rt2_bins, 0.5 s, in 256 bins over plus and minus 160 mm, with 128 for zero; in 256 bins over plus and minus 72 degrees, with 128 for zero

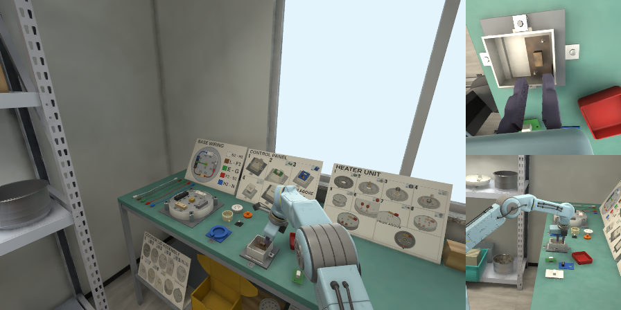R 724 208 917, 8 27 -96, 96 -27 0, 20. Base. Camera 31 204 1474, 93 20 -31, 21 -98 0

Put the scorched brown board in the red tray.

0 132 139 126 130 127 118 184 128 128 128
